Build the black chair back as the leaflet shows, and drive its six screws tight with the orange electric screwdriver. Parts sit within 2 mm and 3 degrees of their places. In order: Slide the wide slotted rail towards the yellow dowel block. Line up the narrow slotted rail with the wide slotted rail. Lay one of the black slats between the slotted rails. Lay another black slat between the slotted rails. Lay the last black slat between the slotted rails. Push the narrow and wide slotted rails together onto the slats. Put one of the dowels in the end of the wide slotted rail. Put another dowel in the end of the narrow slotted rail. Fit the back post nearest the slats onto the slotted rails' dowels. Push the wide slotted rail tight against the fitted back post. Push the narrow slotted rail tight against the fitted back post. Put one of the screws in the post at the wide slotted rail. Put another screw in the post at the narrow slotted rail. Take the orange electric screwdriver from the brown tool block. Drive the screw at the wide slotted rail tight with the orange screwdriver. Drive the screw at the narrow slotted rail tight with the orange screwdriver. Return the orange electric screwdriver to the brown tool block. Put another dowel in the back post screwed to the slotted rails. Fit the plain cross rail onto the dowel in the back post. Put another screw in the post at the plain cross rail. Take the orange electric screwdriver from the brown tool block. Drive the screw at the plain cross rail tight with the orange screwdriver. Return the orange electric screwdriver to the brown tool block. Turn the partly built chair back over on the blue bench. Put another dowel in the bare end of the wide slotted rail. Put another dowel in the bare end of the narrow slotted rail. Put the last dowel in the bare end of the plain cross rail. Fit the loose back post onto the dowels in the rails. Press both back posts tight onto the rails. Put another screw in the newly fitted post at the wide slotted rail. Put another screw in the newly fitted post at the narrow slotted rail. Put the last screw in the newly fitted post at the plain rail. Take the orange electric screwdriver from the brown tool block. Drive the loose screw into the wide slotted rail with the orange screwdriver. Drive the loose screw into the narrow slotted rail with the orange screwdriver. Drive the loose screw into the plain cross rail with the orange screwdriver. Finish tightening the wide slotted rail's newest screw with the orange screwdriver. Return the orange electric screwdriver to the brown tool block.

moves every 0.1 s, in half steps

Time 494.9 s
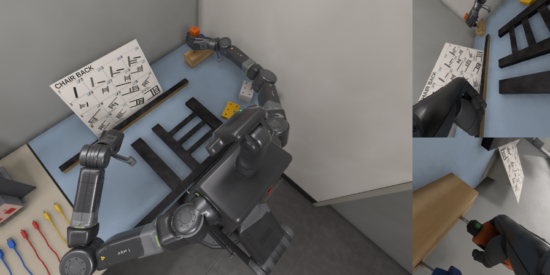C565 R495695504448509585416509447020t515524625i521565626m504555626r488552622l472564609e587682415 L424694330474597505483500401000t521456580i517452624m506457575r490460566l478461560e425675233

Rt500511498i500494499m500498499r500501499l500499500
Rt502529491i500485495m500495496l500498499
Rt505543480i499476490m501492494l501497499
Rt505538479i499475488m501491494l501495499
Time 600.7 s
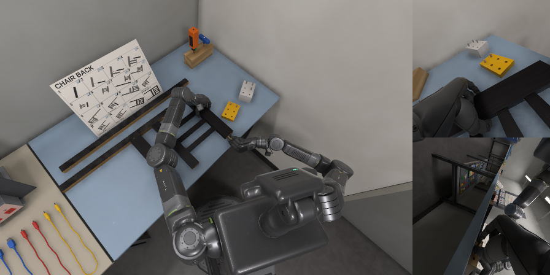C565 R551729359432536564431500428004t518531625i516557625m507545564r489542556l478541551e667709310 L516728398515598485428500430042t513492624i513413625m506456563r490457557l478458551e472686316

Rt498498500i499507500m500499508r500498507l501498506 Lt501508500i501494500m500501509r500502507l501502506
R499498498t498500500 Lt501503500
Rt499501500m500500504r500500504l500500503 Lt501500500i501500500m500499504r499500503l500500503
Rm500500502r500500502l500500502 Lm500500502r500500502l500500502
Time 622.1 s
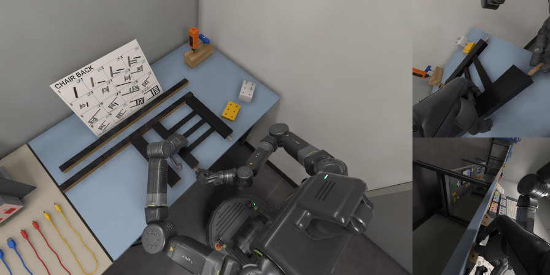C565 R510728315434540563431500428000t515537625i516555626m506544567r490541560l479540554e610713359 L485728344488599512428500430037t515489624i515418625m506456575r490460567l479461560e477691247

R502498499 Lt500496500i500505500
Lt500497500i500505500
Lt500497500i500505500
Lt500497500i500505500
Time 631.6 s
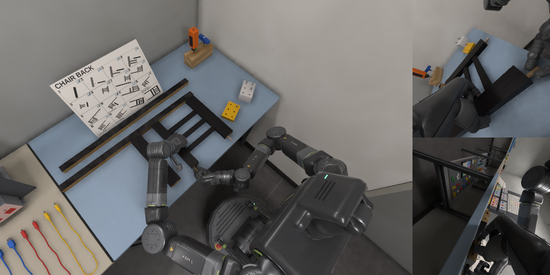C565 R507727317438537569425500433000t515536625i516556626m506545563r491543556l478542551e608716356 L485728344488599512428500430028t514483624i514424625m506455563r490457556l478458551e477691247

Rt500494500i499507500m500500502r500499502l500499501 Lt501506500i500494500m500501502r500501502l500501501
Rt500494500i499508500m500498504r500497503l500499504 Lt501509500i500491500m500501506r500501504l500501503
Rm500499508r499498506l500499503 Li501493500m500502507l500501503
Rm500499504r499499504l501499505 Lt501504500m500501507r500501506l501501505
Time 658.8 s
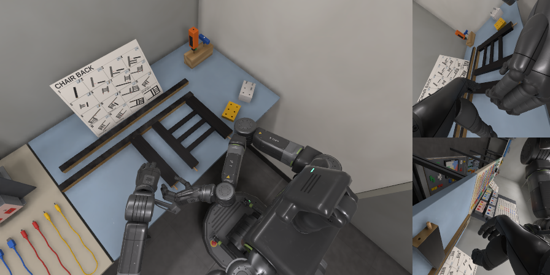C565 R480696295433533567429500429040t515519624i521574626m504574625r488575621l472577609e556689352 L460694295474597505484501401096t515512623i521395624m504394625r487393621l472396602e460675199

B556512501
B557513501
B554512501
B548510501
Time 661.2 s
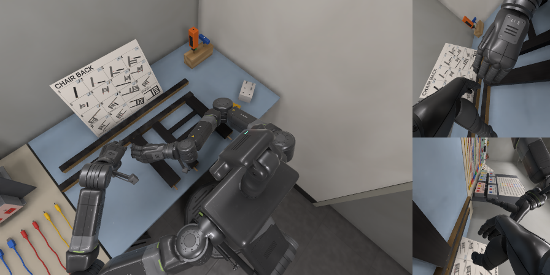C565 R448698333440554559423479440040t515519624i521574626m504574625r488575621l472577609e538696382 L428694315475597505484501401096t515512623i521395624m504394625r487393621l472396602e428675218

R492506561465520499500e531516513
R491508558468522500500e521512509
R488508556470522499500e514512503
R485508553471524497500
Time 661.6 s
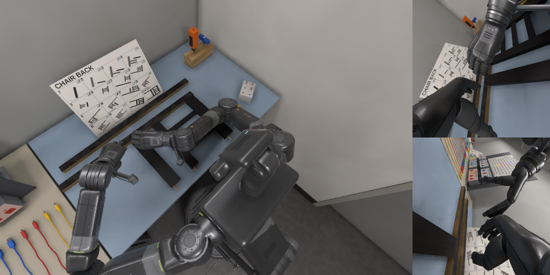C565 R446701345449568552415467459040t515519624i521574626m504574625r488575621l472577609e543699384 L428694315475597505484501401096t515512623i521395624m504394625r487393621l472396602e428675218

R483506550473526496500
R482508546474528495500
R481508544474528495500
R478508543474528495500
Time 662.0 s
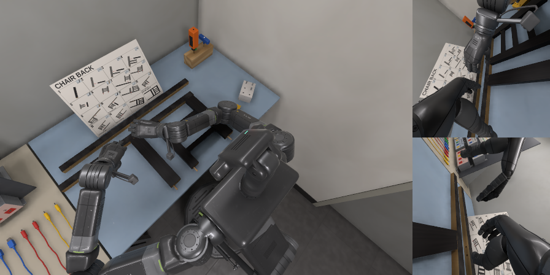C565 R443703355461579546408464484040t515519624i521574626m504574625r488575621l472577609e542701382 L428694315475597505484501401096t515512623i521395624m504394625r487393621l472396602e429675218

R478510541476530493500
R477510539476530493500
R476508537478530494500
R475510540478530494500
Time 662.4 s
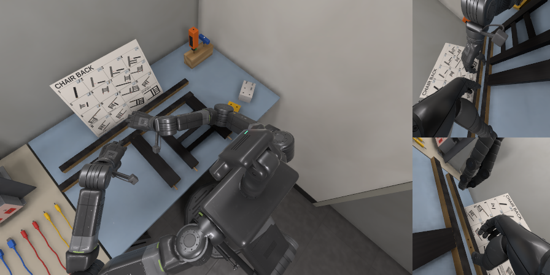C565 R438706362473588539406468507040t515519624i521574626m504574625r488575621l472577609e537701378 L428694315475597505484501401096t515512623i521395624m504394625r487393621l472396602e429675218

R475510540478530494500
R476510542476530494500
R475508540476530494500
R477508539478530494500e469476482
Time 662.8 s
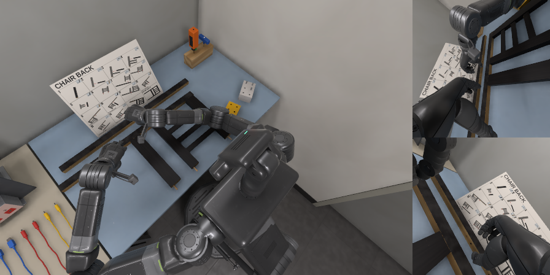C565 R432709371486596526410477536040t515519624i521574626m504574625r488575621l472577609e531699373 L428694315475597505484501401096t515512623i521395624m504394625r487393621l472396602e428675218

R477510539477530492500e468470485
R478510541478530494500e468458491
R477512539478530494500e473450496
R477508539478528494500e472444494
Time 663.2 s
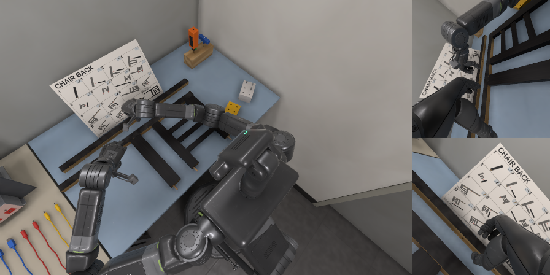C565 R428712378495599514418488555040t515519624i521574626m504574625r488575621l472577609e524691371 L428694315475597505484501401096t515512623i521395624m504394625r487393621l472396602e429675218

R482510535481526495500e472450490
R487504527486520497500e478462489
R493502516491512499500e486474493
R500500506496506500500
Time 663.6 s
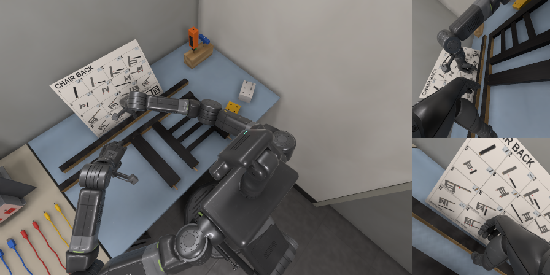C565 R424714385500600500428500570040t515519624i521574626m504574625r488575621l472577609e520683370 L428694315475597505484501401096t515512623i521395624m504394625r487393621l472396602e429675218

hold
hold
hold
R501514502e500500500
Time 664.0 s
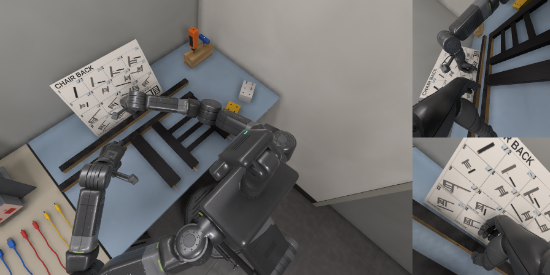C565 R424714385500600500429500570040t515519624i521574626m504574625r488575621l472577609e520682370 L428694315475597505484501401096t515512623i521395624m504394625r487393621l472396602e429675218

R499532503e501500502
R500540504e501500504
R501536504e501500504
R503528501e503500501
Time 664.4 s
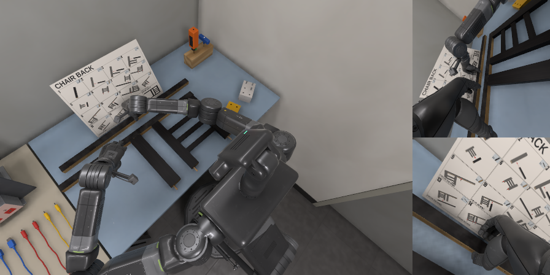C565 R424723386500600500429500571040t515519624i521574626m504574625r488575621l472577609e520682371 L428694315475597505484501401096t515512623i521395624m504394625r487393621l472396602e428675218

R503524501
R503520501e499500498
R504520499m500501500
R503510501
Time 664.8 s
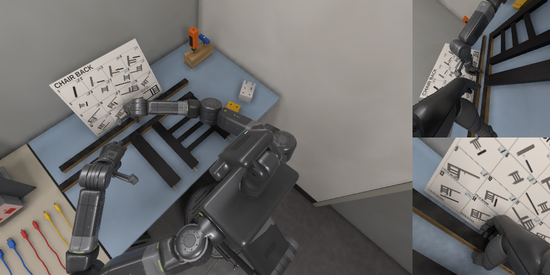C565 R424727386500600500429500570039t515519624i521574626m504573625r488575621l472577609e521683371 L428694315475597505484501401096t515512623i521395624m504394625r487393621l472396602e429675218

Rm500502501
hold
Rt500502501i500496500m500499501r500497500l500497500
Rt500504500i500494500m500495500r500495500l500495500
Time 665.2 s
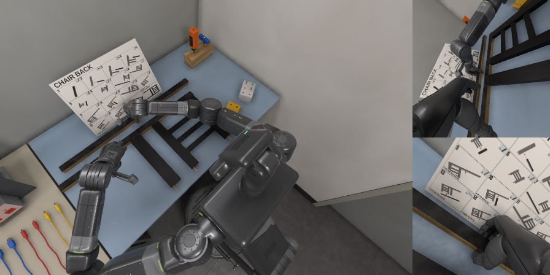C565 R424728386500600500429500571038t515520625i521572626m504573626r488573621l472576609e521683371 L428694315475597505484501401096t515512623i521395624m504394625r487393621l472396602e429675218

Rt500505500l500495500
Rt500505500i500494500m500494500r500495500l500495500
Rt500504500i500494500m500495500r500495500l500495500
Rt500499500i500494500m500497500r500495500l500495500
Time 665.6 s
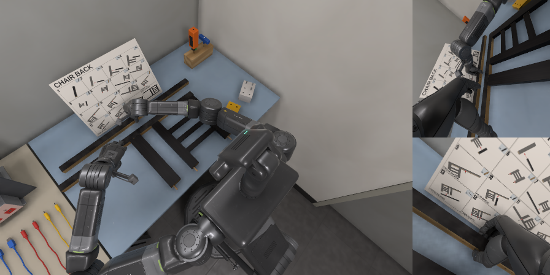C565 R424728386500600500429500570029t515523625i521566626m504567626r488567622l472569609e521683371 L428694315475597505484501401096t515512623i521395624m504394625r487393621l472396602e429675218

Rt501515496i500492497m500496498r500494500l500494500
Rt503533488i499485494m500493496r500496499
Rt505545479i499480491m500490495r500495498
Rt505543480i499482493m500489496r500493498l501497500
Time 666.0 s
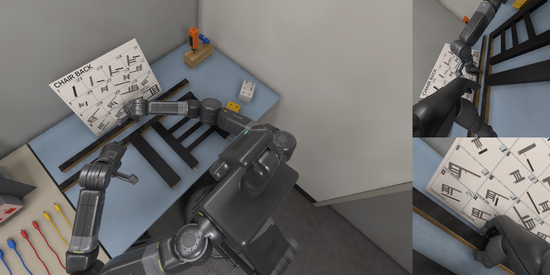C565 R423728386500600500429500570024t515526624i520563624m504566625r487566622l472565609e521683371 L428694315475597505484501401096t515512623i521395624m504394625r487393621l472396602e429675218

Rt505543480i500481493m500488495r501493498
hold
Rl500497499
R504494499 L504496500t500497501i500503501m500503500r500503500l500502501
R504474499e498474507 L510486498499500496500t500492501i500508501m500509500r500509500l500506503
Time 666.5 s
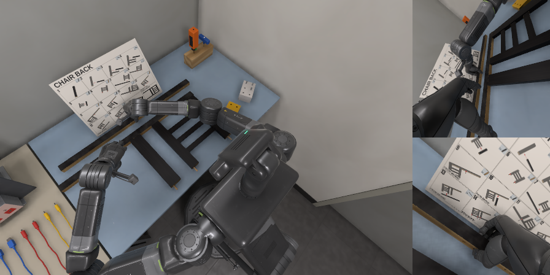C565 R424727386500600500429500570024t516526624i521563624m504566625r488566622l472564609e521683371 L428694315475597504484500401096t515511623i521397625m504395625r488395621l472397603e429675218

R506448498 L518474497497498493500t500489501i500512501m500512500r500512500l500508504
R507422497 L525466497498498490500t500488501m500512500r500512500
R512416491501500502500 L529464497497498488500t500488500i500505498m500512500r500512500l500504502
R519414488507498508500 L530458494497498486500t500488500i500506499m500512500r500512500l500507503
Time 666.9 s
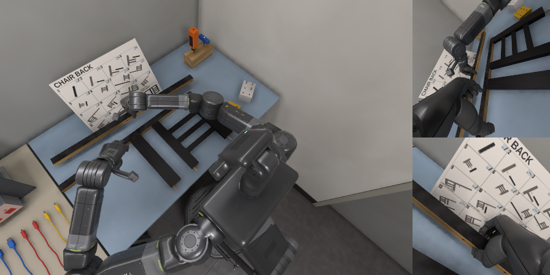C565 R425712385499600501429498570023t518526624i521564625m504566625r488564621l472563609e522676374 L433687314483598502485500401072t515496625i521408625m504411625r488411621l472404607e428673220

R527418487516496513500t500542480i499480492m501488496 L535452495494498485500t500490500i500510500m500506500r500505500l500512503
R535428486521496520500 L537450496493498483500t500496500i500505500m500505500r500505500
R542436486525494525500 L537448496495498483500t500497500i500504500m500503500
R545446482526492526500 L536450494495496483500i500501500m500501500
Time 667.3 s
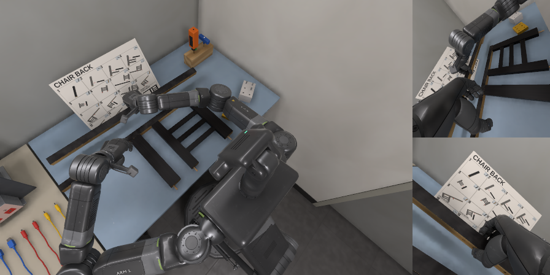C565 R432698382484597518428476566023t518526624i521563624m504566625r488564621l472563609e530674383 L441677313495600498487498401057t515489625i521416625m504417625r488417621l472416609e426670225

R543450483527492526500 L536450494496496484500t500488499i500507500m500503500
R541454484527494526500e538496530 L536450494495498483500t500499500i500501500m500501500
R537456485527494526500 L536450494495498483500t501488498i500507499m500505499
R537458485527492526500 L536450494495498483500t500505500i500499500m499500500
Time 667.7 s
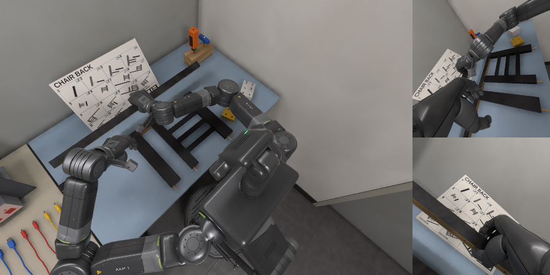C565 R438690380467588534432453556023t518526624i521563624m504566625r488564621l472563609e538674390 L447668312506600495488496401049t515483624i521420625m504419625r488418621l472416609e425666230

R535464486525492525500t499542480i499480493l501499500 L536450494496498484500m500499500
R533466487525494525500 L536450494495496483500
R533466487527494526500 L536450494493496483500
R533468487527494526500e528504517 L536450494493498483500
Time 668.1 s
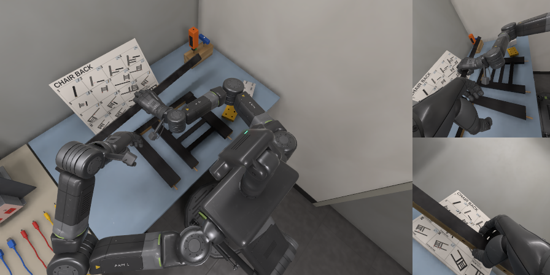C565 R445681377448570549441429539023t516526624i521563625m504566625r488565622l473563609e545676393 L456657310519598491490493401053t515487624i521419626m504419625r488418621l472416609e424661235

R533472487527494526500e529504514 L537450496496498484500e499472520
R532474489527494526500e529506512 L535452501495496483500
R530474490527492526500e528510510 L535452506493494483500
R529478491527492526500e526512511 L533454508493492483500
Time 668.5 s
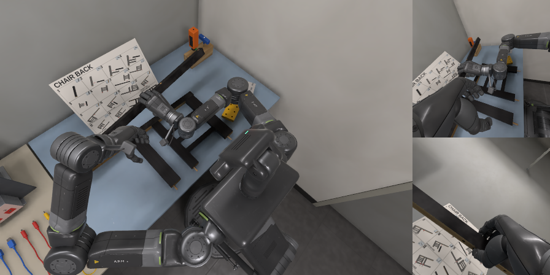C565 R450676375434548558454413520023t516526624i521563625m504566625r488565622l473563609e551677396 L463647310531594488492490401054t515487624i521419626m504418625r488418621l472416609e425655240

R527476492527494526500e523512510 L532454511493492483500
R528476489526494526500e523510508 L525460520492488486500
R528476489526494526500e524510507 L517468532491486488500
R529478491528492528500t500542480i499482493r500493498e524510507 L513474538490484491500
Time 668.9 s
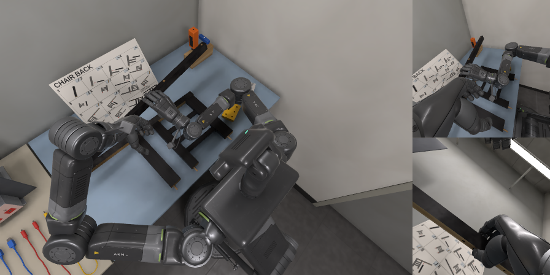C565 R455670373425523562471404500023t516526624i521563625m504566625r488565622l473563609e556679398 L468639315542590486500484401054t515487624i521419626m504418625r488418621l472416609e425650247

R527480493528492528500e524508507 L512476541491484493500
R525480492527494526500e519506505 L504484543491484495500
R525476492527494526500e517504504 L500488548490482496500
R526478490527494526500e517502504 L496494549490482497500
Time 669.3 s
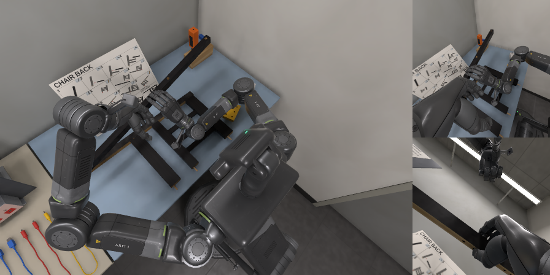C565 R460666371420496560489403479024t516526624i521563624m504566625r487565622l473563609e560681399 L468636325547587485512477403054t515487624i521419626m504418625r488418621l472416609e427645255

R527478492528494528500e515500505 L497494551490482497500
R525476492528492528500e512498504 L495494552491482499500
R523478493527492526500e510498504 L494498550489482500500
R523476493527494526500e508494503 L492498550491482499500
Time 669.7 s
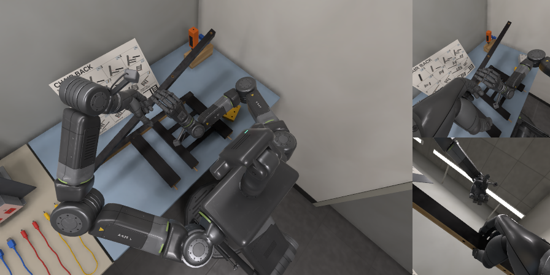C565 R465661369420469552509409459024t516526624i521563624m504566625r487565622l473563609e563680400 L467636336550585484523469408054t515487624i521419626m504418625r488418621l472416609e430640263

R525478492528494528500e505492502 L493498552491482499500
R523476493526492528500e501490502 L493496552491482499500
R523478493527492526500e501490502 L494498550489482500500
R521476494527494526500e499488503 L494498550491482499500
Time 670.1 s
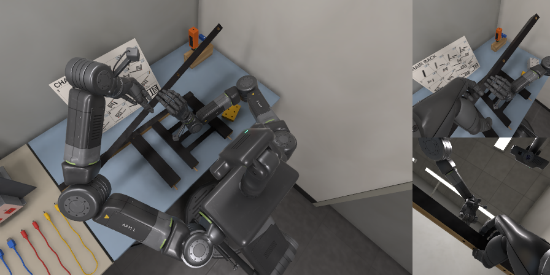C565 R469656367425448541525421444024t516526624i521563624m504566625r487565622l473563609e564678400 L465636346552584484533463413054t515487624i521419626m504418625r488418621l472416609e435636272

R521476494527494526500e496486501 L492498550491480499500
R520476492526494526500e494486500 L491496549491482499500
R521474494526494526500e491484499 L491496549491482499500
R519476493525494525500t500542480i499483494r501492497 L495498541491486499500
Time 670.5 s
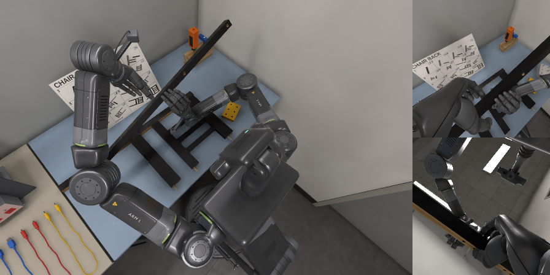C565 R475650365437426523543442431024t516526624i521563624m504566625r487565622l473563609e564675401 L463635358556582485545456422054t515487624i521419626m504418625r488418621l472416609e441632281

R517480493521494520500 L497498531494488500500e527480524
R511484496514496514500 L496498523496490501500e522478517
R507488497510498509500 L497496519498492501500e519484516
L499496509498496501500e513492512
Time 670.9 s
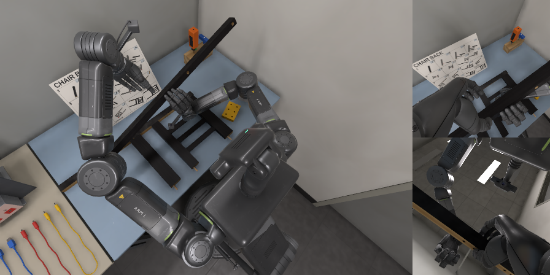C565 R477648365443419514549453427024t516526624i521563624m504566625r488565622l473563609e563673401 L463635363556582486549454427054t515487624i521419626m504418625r488418621l472416609e446628285

Le506496504
L501498497500498500500
hold
hold
hold
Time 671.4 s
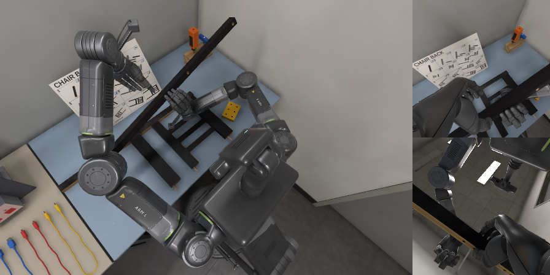C565 R477648365443419513549453427024t516526624i521563624m504566625r488565622l473563609e563673401 L463635364556582486551453428054t515487624i521419626m504418625r488418621l472416609e447627285

R501496497
R500496496
L499498496
R500496496
hold
Rt499542480l499499500
hold
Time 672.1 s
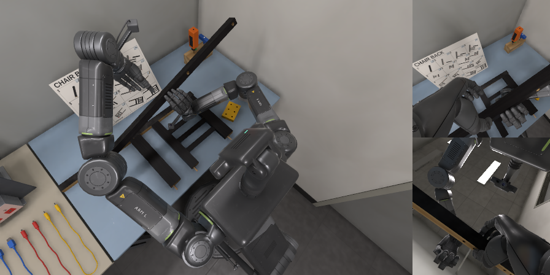C565 R477648364443419513549453427024t516526624i521563624m504566625r488565622l472563609e563673401 L462635363556582486550453428054t515487624i521419626m504418625r488418621l472416609e447627285

L509506494
Rt500542480l500498500 L520522492498498501500
L526534490496498501500
L528536489496498501500
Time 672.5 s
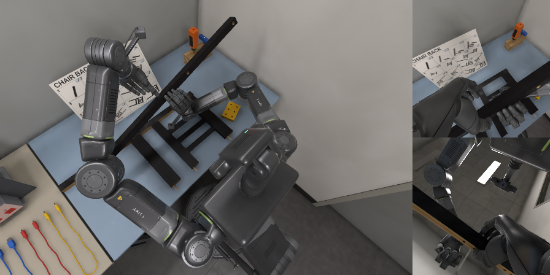C565 R477648364443419513549453427024t515526624i521563624m504566625r488565622l472563609e563673401 L466641362556582486552452429054t515487624i521419626m504418625r488418621l472416609e444629284

L524532490498498501500
L522528491
L519524493
L519522494
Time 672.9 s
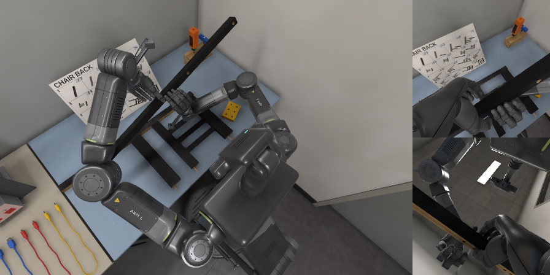C565 R477648364443419513549453427024t515526624i521563624m504566625r488565622l472563609e563673401 L471647361556582486552452430054t515487624i521419626m504418625r488418621l472416609e441633282

L515516494
hold
Ri499484495m501488495l501497499
hold
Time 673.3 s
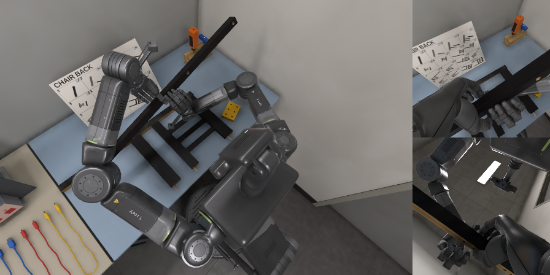C565 R477648364443419513549453427024t515526624i521563625m504566625r488565622l472563609e563673401 L472649361556582486552452430054t515487624i521419626m504418625r488418621l472416609e440635282

Lt500495500i500505500m500505500r500505500l500504500
hold
Lt500495500i500505500m500505500r500505500l500504500
Lt500496500i500505500m500505500r500505500l500504500
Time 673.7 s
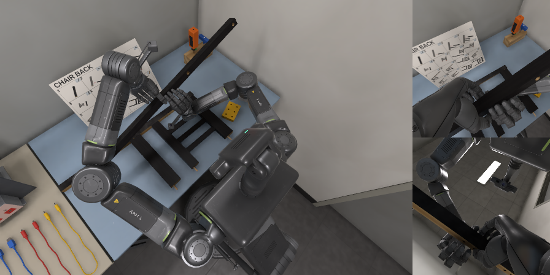C565 R477648364443419513549453427024t515526624i521563625m505566625r488565622l472563609e563673401 L472649361556582486552452430044t515483624i521424626m504424625r488423622l472420609e441635282

Lt500496500i500506500m500505500r500505500l500504500
Li500506500m500505500r500505500l500504500
Lt500497500i500506500m500505500r500505500l500504500
Lt500496500i500506500m500505500r500505500l500504500
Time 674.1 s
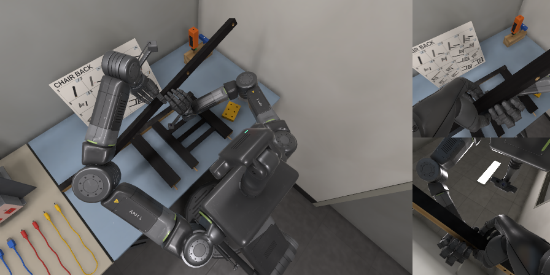C565 R477648364443419513549453427024t515526624i521563625m505566625r488565622l472563609e563673401 L472649361556582486552452430033t515479624i521431626m504430625r488429622l472426609e441634282

Li500506500m500505500r500505500l501504500
Lt500496500i500501500m500505500r500505500l501505500
Lt500501500m500505500r500505500l500505500
Lt500492498i500507498m500501499r500507500l500508500
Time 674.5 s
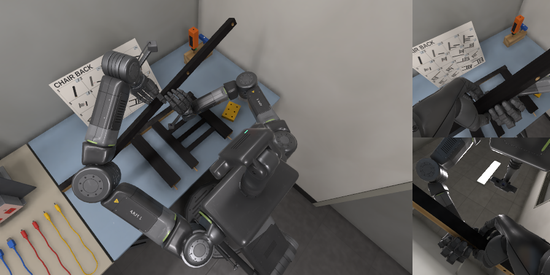C565 R477648364443419513550453427024t515526624i521563625m505566625r488565622l472563609e563673401 L472649361556582486552452430030t515478625i521433626m504434626r488434622l472431610e441634282

Lt502475492i499516495m500505497r500503499l500507500
Lt504459484i499523492m500509496r500505498
Lt505457481i499524491m500510496r501507498l500503499
Lm500511496r501506498l501504499
Lt504458480i499525490
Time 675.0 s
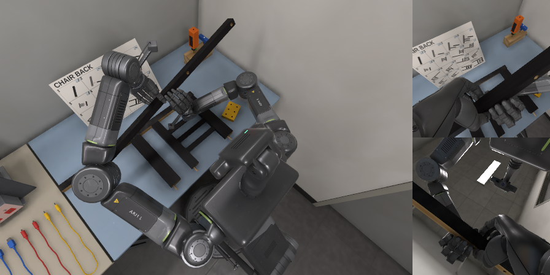C565 R477648364443419513550453427024t515526624i521563625m505566625r488565621l472562609e563673401 L472649361556582486552452429025t516475624i521435625m504435624r488435622l472436609e440635282

Rt500542480r501492496l500499500 Lr500507498
Lr500506498
R500496496t498523493i500491498m500494498r500496499
Rt499500500i500499500m500501500r500501501l500501500
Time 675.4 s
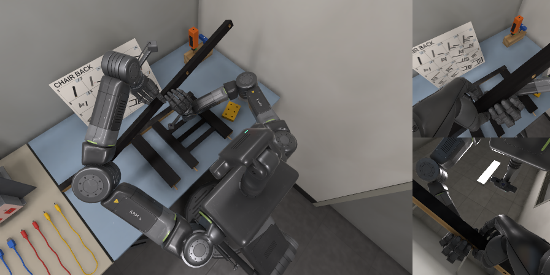C565 R477648364443419514550453427024t516526624i521563625m505565625r488564621l472562609e562673401 L472648361556582486552452429025t515475624i517435625m503435624r487436621l472437609e440635282

Rt499499500i500501500r500502501
R501496497t499499500i500502500m500502500r500503500l500503500
Rt499500499i500503500m500503500r500503500l500503500
Rt499500499i500503500m500504500r500503500l500504500 Lt503459481i503527490l500501500
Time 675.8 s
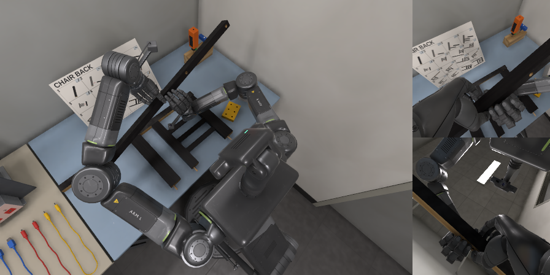C565 R477648364443419514550453427031t517521625i521566625m505567625r488566621l472564609e562673401 L472649361556582486552452429025t516474624i516434625m503435624r487437621l472438609e440635282

Rt498495499i500509500m500508500r500508500l500512500
Rt498491499i500513500m500512500r500513500l500514500
Rt498492500m500509500 Lt502459481i505528489l501502500
Rl500507500
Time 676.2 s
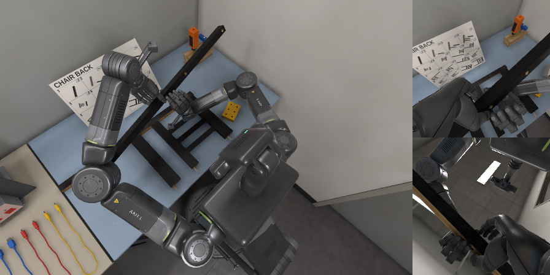C565 R477648364444419514550453427050t515513624i521578625m505579625r488578621l472578609e562673401 L472649361556582486552452430025t517474624i515433626m503435624r487437621l472439609e440635282

Rt500500501 Lt500460481i505530488
Rt500503500m499500500
Rt500503500l500501500 Li503529488l499500500
Lt499459481i500528488
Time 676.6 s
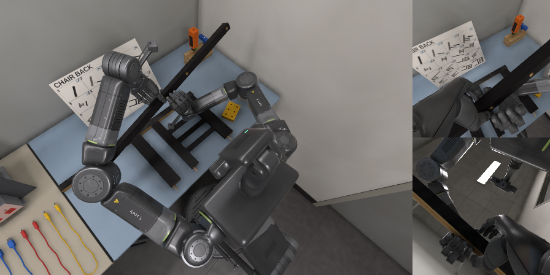C565 R477648364443419514549453427051t515513624i521580625m504580625r488580621l472581609e562673401 L472649361556582486552452430025t516475624i523434626m503435625r487436621l473438610e441635282

Li497526490
Lt502457481i490518493l500503499
Li491515494m501508497l501506499
R509510496 Lt508456480i493518493m501509497r501506498l503507498
